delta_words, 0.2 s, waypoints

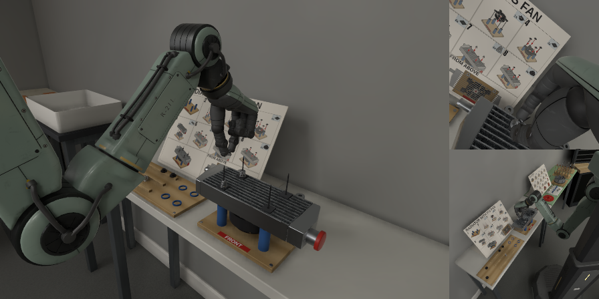R 20 256 619, 0 100 1, 67 -1 74, 1, tips 20 41 149, 22 68 150, 8 53 80, -14 50 71. Base. Camera 445, 1 39 92, 100 -4 0

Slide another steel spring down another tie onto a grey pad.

R right 81 up 8 near 48 ccw 1 close 1t501505499i501495498m500500500r500500501 B499500500
